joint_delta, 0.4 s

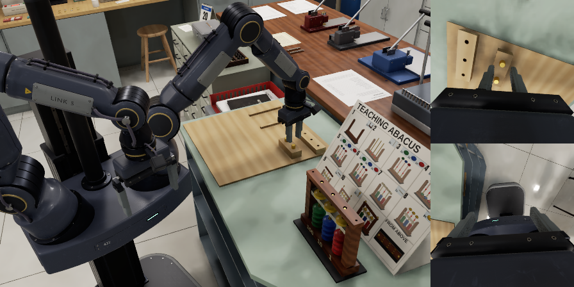R joints -56 22 -10 107 -11 67 52, 308 16 1040, 0 0 -100, 0 -100 0, 110. L joints 55 31 -29 91 15 42 -93, 170 647 825, 0 0 -100, -10 -99 0, 32. Torso joints 505. Base. Camera 927 -244 1613, -67 48 -57, 63 77 -9

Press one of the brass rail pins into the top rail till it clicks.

L512522511500510478492500 B500500500
